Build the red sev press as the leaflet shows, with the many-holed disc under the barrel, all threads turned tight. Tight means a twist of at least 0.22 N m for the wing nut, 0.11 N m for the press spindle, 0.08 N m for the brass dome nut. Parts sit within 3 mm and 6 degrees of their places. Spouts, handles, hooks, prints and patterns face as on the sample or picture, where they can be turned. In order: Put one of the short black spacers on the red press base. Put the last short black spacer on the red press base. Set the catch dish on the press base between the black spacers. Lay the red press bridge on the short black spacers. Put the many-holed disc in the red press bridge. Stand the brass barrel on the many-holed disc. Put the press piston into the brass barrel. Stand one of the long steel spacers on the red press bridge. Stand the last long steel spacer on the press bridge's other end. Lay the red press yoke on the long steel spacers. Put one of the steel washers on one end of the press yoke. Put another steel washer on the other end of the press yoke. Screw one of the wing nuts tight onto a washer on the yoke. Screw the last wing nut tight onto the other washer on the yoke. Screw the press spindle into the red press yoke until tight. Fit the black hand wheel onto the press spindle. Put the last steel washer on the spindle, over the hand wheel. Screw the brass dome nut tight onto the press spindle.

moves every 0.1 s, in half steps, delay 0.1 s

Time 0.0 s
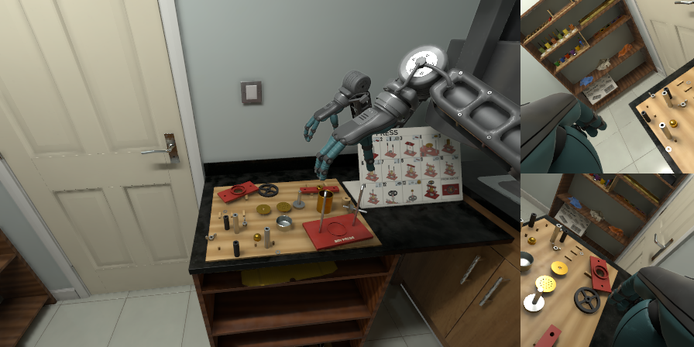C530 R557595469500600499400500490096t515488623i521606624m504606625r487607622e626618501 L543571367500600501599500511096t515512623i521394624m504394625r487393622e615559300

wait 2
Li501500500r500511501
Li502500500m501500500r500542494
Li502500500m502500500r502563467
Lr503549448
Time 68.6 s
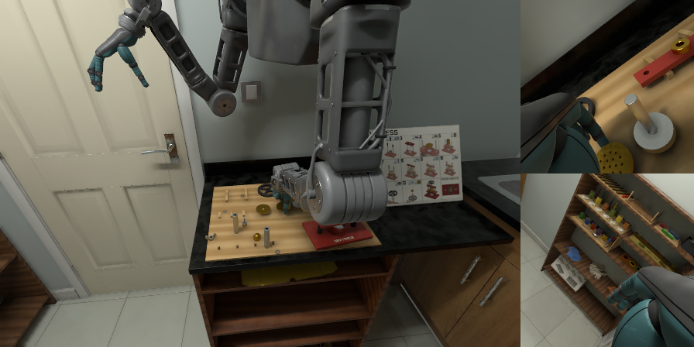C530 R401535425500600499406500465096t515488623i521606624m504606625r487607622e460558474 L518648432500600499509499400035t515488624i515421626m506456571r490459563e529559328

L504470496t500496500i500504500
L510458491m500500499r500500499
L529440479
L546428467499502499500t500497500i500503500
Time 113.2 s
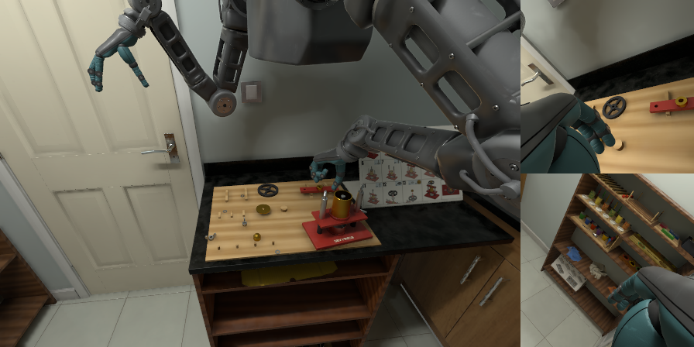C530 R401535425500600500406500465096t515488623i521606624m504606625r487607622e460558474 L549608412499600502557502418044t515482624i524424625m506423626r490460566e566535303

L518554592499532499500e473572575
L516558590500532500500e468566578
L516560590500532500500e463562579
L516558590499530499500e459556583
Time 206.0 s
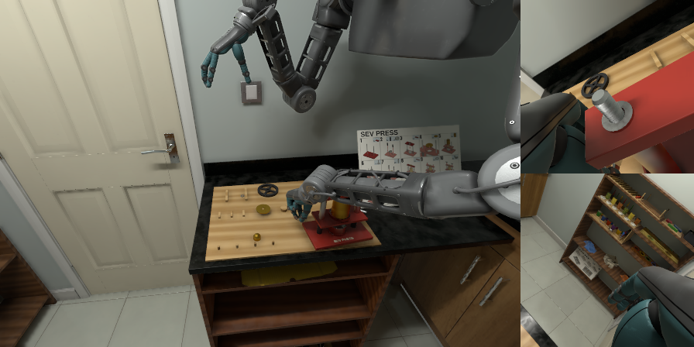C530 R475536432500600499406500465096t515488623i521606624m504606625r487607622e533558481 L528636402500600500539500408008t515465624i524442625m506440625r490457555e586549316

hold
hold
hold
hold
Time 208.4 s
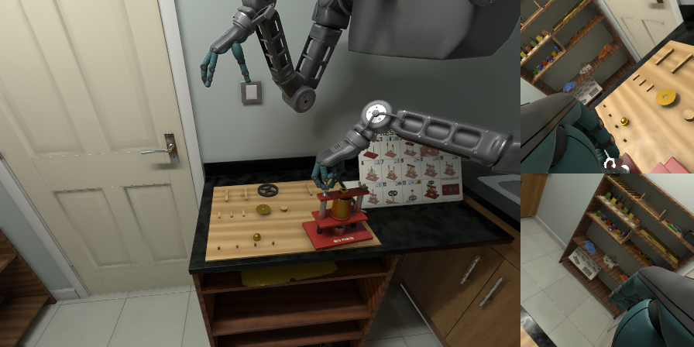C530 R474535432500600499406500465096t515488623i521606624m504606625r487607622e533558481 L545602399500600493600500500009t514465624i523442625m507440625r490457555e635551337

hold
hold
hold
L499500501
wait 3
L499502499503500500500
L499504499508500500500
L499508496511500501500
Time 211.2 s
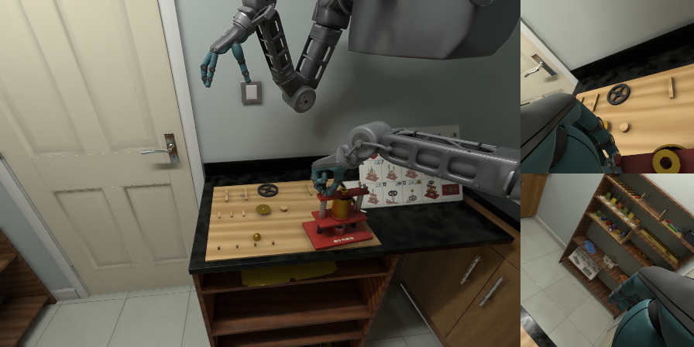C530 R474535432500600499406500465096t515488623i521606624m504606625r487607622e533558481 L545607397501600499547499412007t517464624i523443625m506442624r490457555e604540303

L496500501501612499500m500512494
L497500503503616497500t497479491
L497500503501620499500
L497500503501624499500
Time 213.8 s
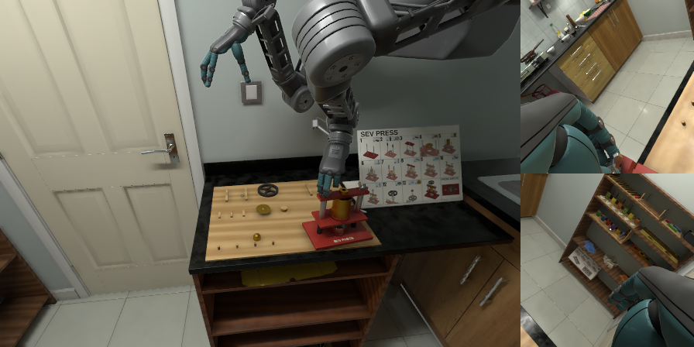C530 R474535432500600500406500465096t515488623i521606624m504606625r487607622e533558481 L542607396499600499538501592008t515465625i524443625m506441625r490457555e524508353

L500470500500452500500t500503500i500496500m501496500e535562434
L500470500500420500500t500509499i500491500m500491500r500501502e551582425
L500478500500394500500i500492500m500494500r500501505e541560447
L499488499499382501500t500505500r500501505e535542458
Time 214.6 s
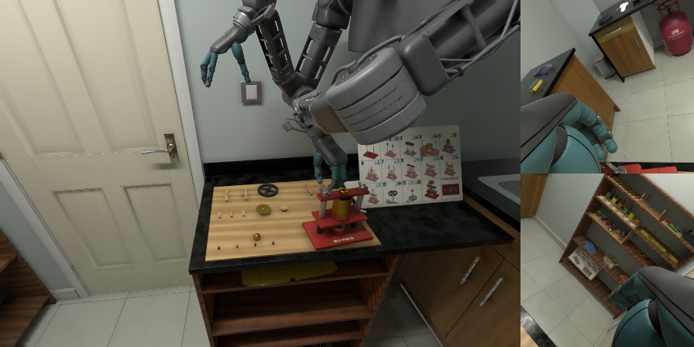C530 R474535432500600499406500465096t515488623i521606624m504606625r487607622e532558481 L543601396500600499424501565027t515474625i524433625m506433625r490459564e540528331

L501500499500382500500
L500500500500382500500
L501500499499382501500
L500500500500382500500
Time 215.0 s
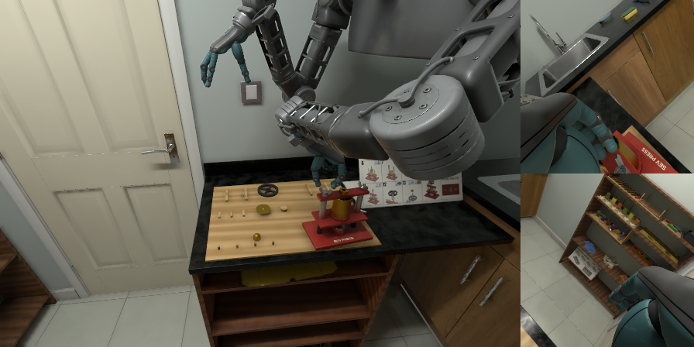C530 R474535432500600499406500465096t515488623i521606624m504606625r487607622e532558481 L543601396500600498401500487027t515474625i524433625m506432626r490460566e554533317

L501502499500380500500
L501502499501380501500
L501500499500382503500
L500500500500382503500
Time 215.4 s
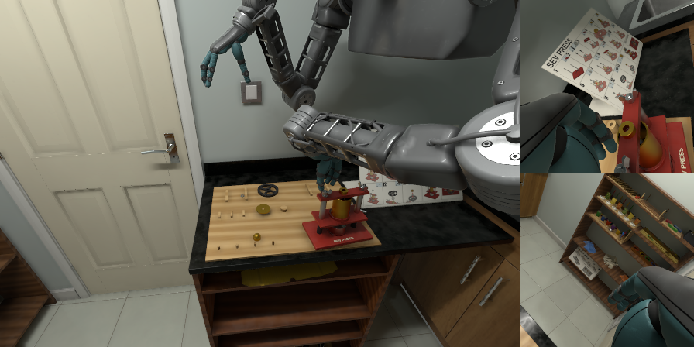C530 R474535432500600499406500465096t515488623i521606624m504606625r487607622e532558481 L543601396501600499443499418027t515474625i524433625m506432626r490460566e575535303

L501500501500382500500
L503500503501384501500
L503498503500386503500e620522508
L503498503500390503500
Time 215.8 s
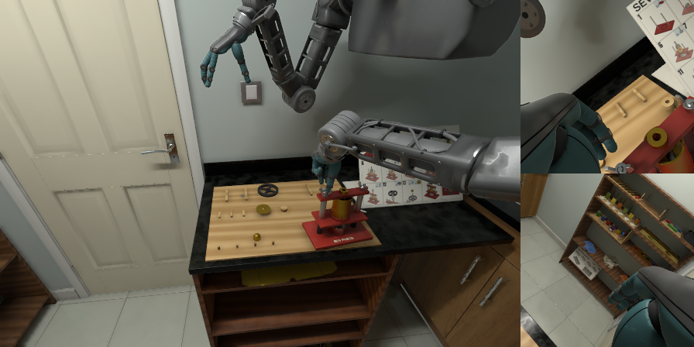C530 R474535432500600499406500465096t515488623i521606624m504606625r487607622e532558481 L544601396501600499521499402027t515474625i524433625m506432626r490460566e597536299

L503500503500390503500
L500500503500388503500
L500500503499384501500
L500500503497380503500
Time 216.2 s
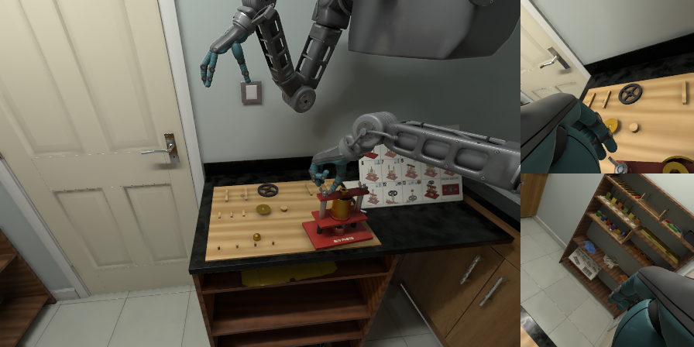C530 R474535432500600499406500465096t515488623i521606624m504606625r487607622e533558481 L544601397502600501583499445027t515474625i524433625m506432626r490460566e621545313

L500500503497378503500
L500500503497380503500e572536667
L500498500496380501500
L500498500497378500500e514520665
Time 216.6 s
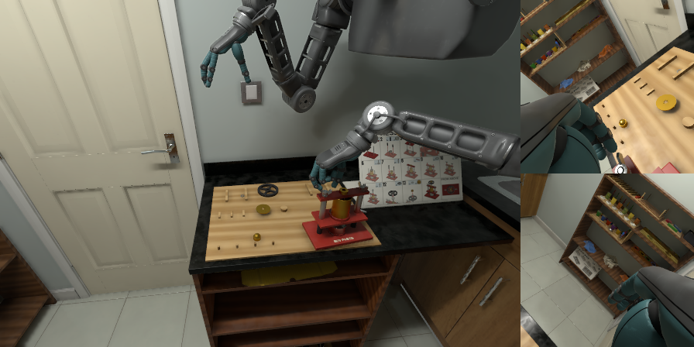C530 R474535432500600499406500465096t515488623i521606624m504606625r487607622e532558481 L544601397500600501597500524027t515474625i524433625m506432626r490460566e637552345

L501498504497378500500e489512655
L498506504496396501500
L498516504497420500500t500497500i500501501m500503500
L500524503499452499500t500494500i500503501m500506500
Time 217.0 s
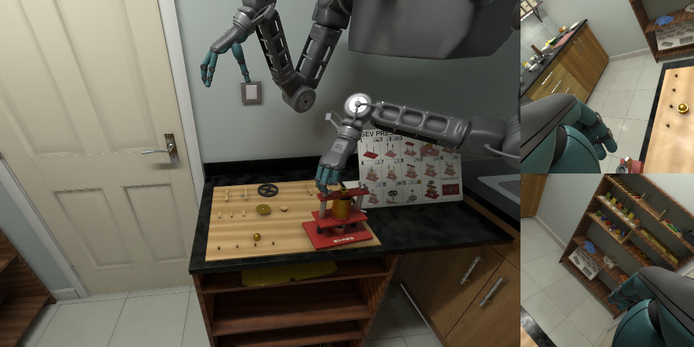C530 R474535432500600500406500465096t515488623i521606624m504606625r487607622e533558481 L543602398499600501553500585027t515474625i524433625m506432626r490460566e635553371

L500526500i500504500
L500520500500500500500t500495500i500506500m500506500
L500510500500510500500t500495500i500506500m500506500
L499502501500540500500t500500499i500506500m500506500
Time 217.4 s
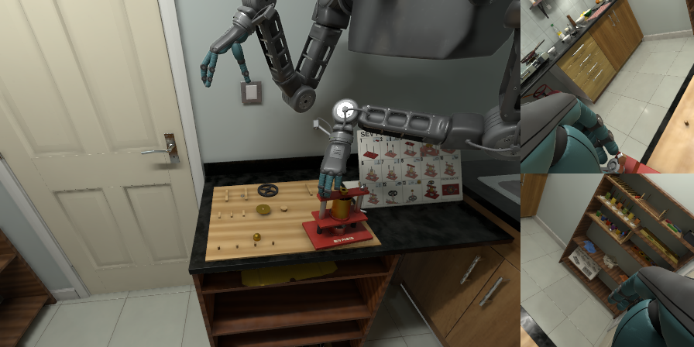C530 R474535432500600500406500465096t515488623i521606624m504606625r487607622e533558481 L543606398499600501542500591015t515469625i524438626m506439626r490460566e634553373

L497500500500578500500t500498499i500501499m500501499e515506397
L499500499500608500500t501492498i499503499m500502498r500500499
L500500500500620500500t501485496i499505498m499505497r500500497e497492336
L500500500500624500500t502481494i498508497m499507497
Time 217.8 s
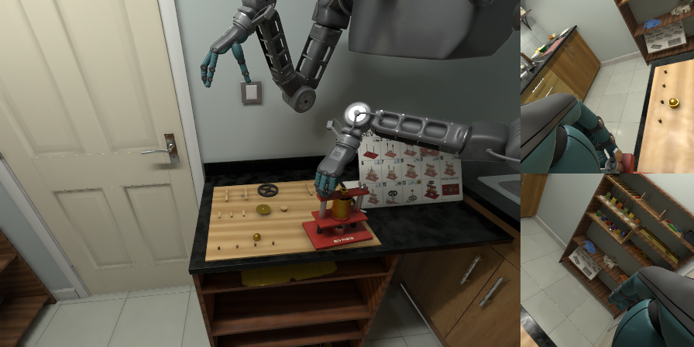C530 R474535432500600499406500465096t515488623i521606624m504606625r487607622e533558481 L544607398500600500584500554010t516467624i524440625m506443625r490460565e635554348

L497500500503626500500t501480493i498511496m499508496r500500497e453472328
L497498500503626500500t501480492r500500497
L499498501501626499500
L499498501501622499500r500500497e385448369
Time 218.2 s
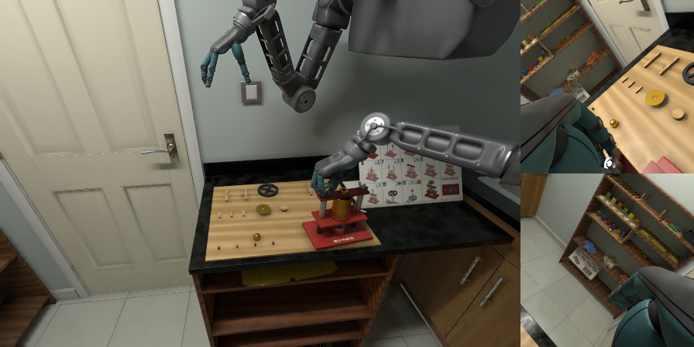C530 R474535432500600499406500465096t515488623i521606624m504606625r487607622e532558481 L544607397500600499596500471007t516465624i523441625m505445624r490460561e623547317

L499498501504616499500i498511496
L499498501503612497500r500499497
L499498501501610499500
L499498501501610499500
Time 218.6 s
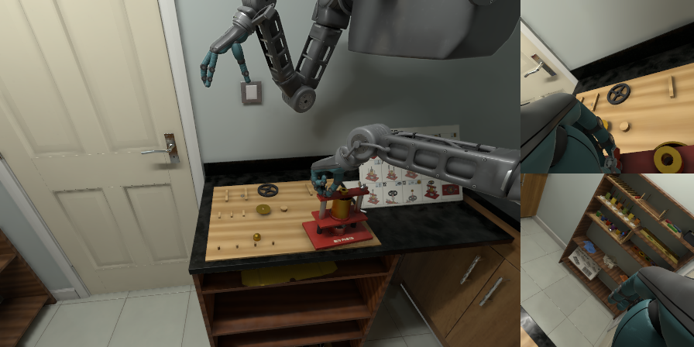C530 R474535432500600500406500465096t515488623i521606624m504606625r487607622e533558481 L544608396501600499546499411007t515464624i523440625m505444624r490459558e597537299

L499498501501612499500t500481493r500499499
L497498500501614499500e380480516
L497498500500620497500
L499498501500624497500i499513495r500499499
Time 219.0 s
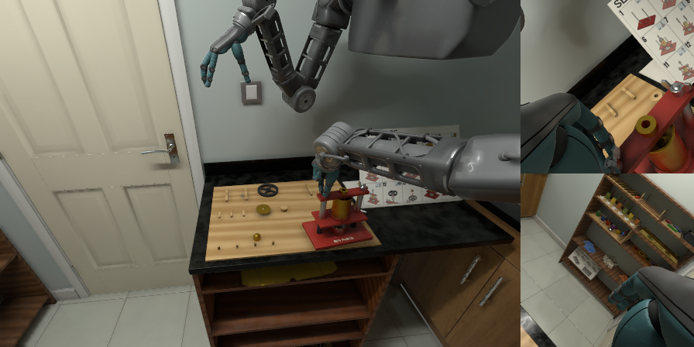C530 R474535432500600500406500465096t515488623i521606624m504606625r487607622e532558481 L543608396500600499472499404007t515464624i523440625m505444624r490458557e573532301

L499498501499628499500
L500498500500628500500
L500498500499626499500
L499498499499626499500
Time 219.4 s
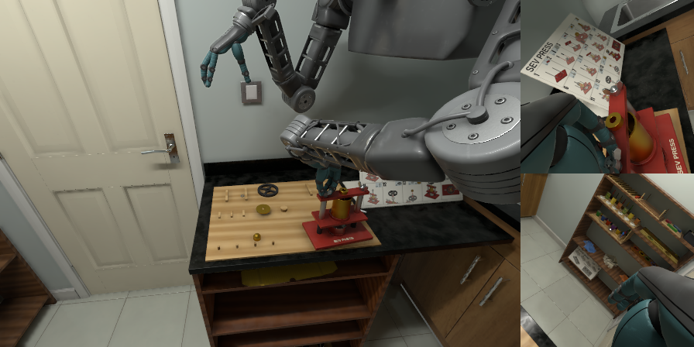C530 R474535432500600500406500465096t515488623i521606624m504606625r487607622e532558481 L543608396499600499408499461006t514464624i525441625m505443624r490457556e553531316

L499498499499626499500e420478588
L499498499500626500500
L499496499499624501500
L499496499499624501500
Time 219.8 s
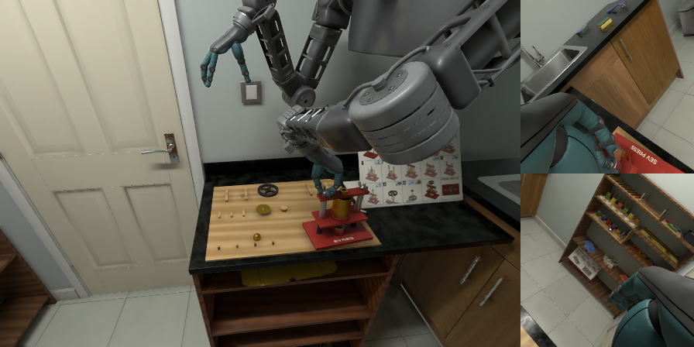C530 R474535432500600500406500465096t515488623i521606624m504606625r487607622e533558481 L543608396499600499411500546006t513464624i525442625m505443624r490457556e539527333

L497498497499626501500t504482493i497510496m501509496
L496498496500624500500e479488543
L495496497500610500500e498504518
L493496498499594501500e501504507
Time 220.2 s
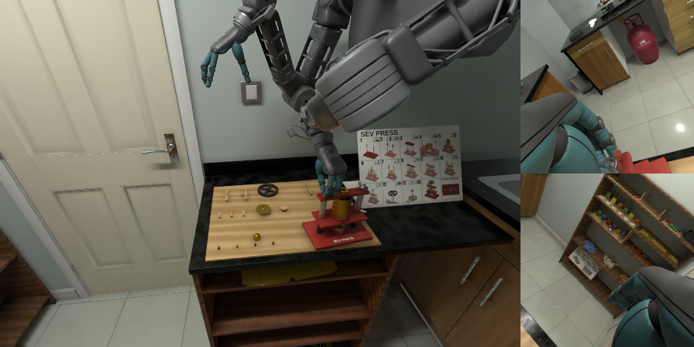C530 R474535432500600500406500465096t515488623i521606624m504606625r487607622e533558481 L543608396500600499478500598007t513465624i524442625m506443624r490457556e534524342

L494496503500584503500e466454531
L496496501501568501500t504480492m499508496e443414556
L496498501501548501500e445406568
L496498501500524500500e469440547
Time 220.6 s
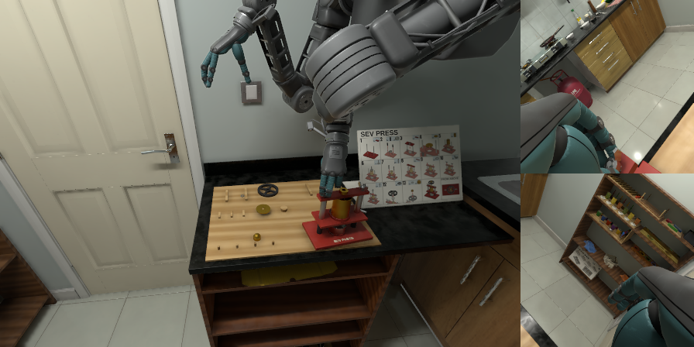C530 R474535432500600500406500465096t515488623i521606624m504606625r487607622e532558481 L543608395499600499532501595007t514465624i523442625m506444624r490457556e526512352

hold
hold
hold
L496494501t502484495i499507498m500505498
L496490501503494500500t501495498i500502499m500502499
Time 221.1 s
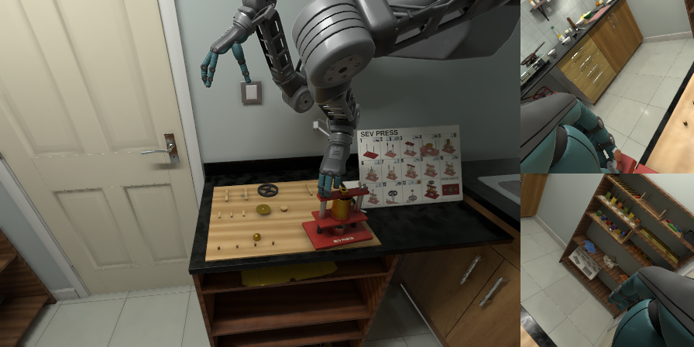C530 R474535432500600500406500465096t515488623i521606624m504606625r487607622e532558481 L543608395499600498539502592007t514465624i523442625m506444624r490457556e524509354

L496480501503476500500t500501500i500499500m500499500e513524461
L496468501501450501500t500503500i500497500m500497500e535560431
L500470500501418501500t500505500i500495500m500495500e554584422
L503480500501394501500t500508500i500493500m500490500r500502504e541560444
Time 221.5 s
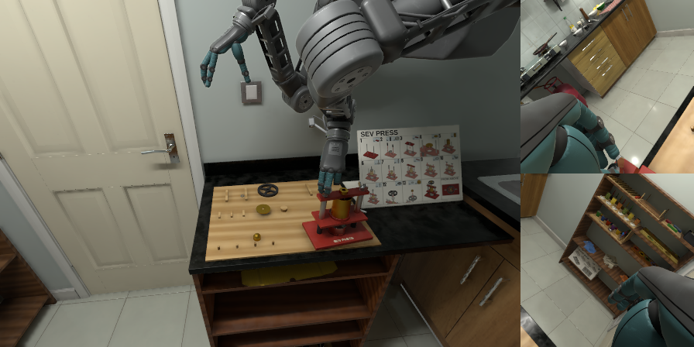C530 R474535432500600499406500465096t515488623i521606624m504606625r487607622e533558481 L542603395499600498517502598011t514467624i523440625m506442624r490457556e530518344

L501490499501380501500t501506500i500494500r500501505e533540456
L499496501501380501500i500496501m500495501r500501505
L503500500501380499500r500501506
L503502500501382499500t500500501
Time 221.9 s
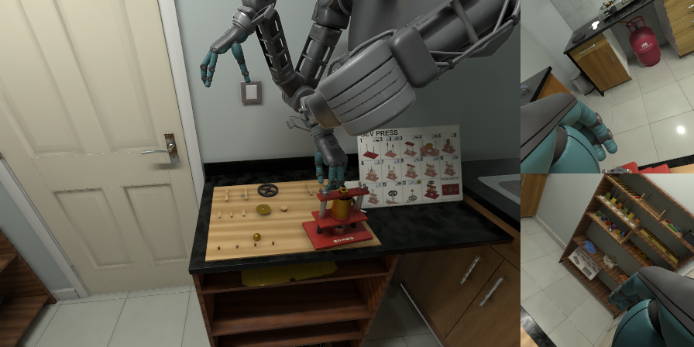C530 R474535432500600499406500465096t515488623i521606624m504606625r487607622e533558481 L543601396499600498440500580026t515474624i523433625m506433625r490459561e538526334

L501500499500382500500i500499500m501499500r500501504
L500500500500382500500
L500500500500380500500
L501500499500380500500
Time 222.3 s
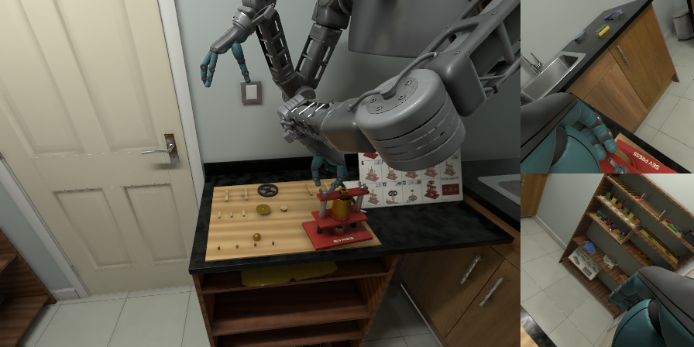C530 R474535432500600499406500465096t515488623i521606624m504606625r487607622e533558481 L543601396500600498400500509027t515474625i523432626m507432625r490460566e550532321

L501500499500382500500
L501502499500382500500
L500502500499382501500
L501500499500382503500
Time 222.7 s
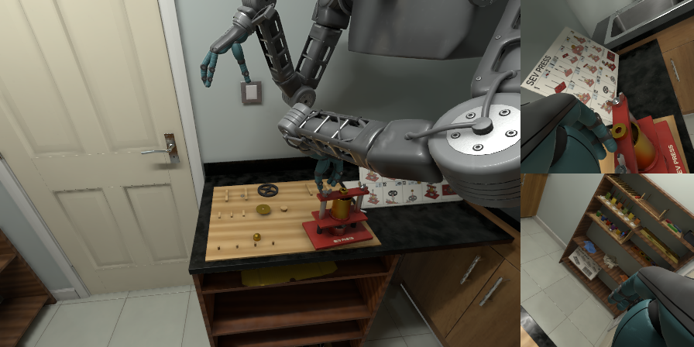C530 R474535432500600499406500465096t515488623i521606624m504606625r487607622e533558481 L543601396501600498427500431027t515474625i523432626m507432625r490460566e569535307

L501500501500382503500
L503500500501382501500
L503500503501384501500
L503500503501386501500e620520505
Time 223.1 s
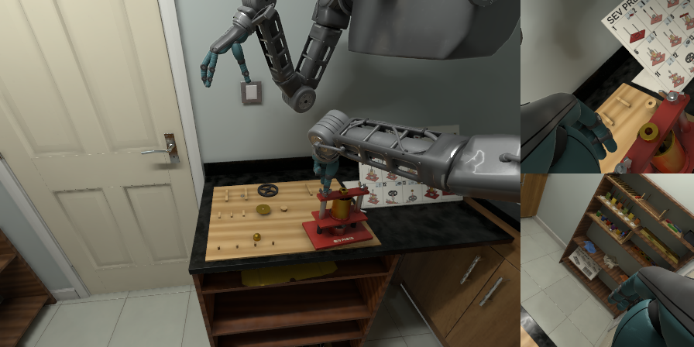C530 R474535432500600499406500465096t515488623i521606624m504606625r487607622e533558481 L544601396501600499501499400027t515474625i523432626m507432625r490460566e591535299

L501500504500390503500
L503500503499390501500
L500498503499388501500
L500498503498384504500
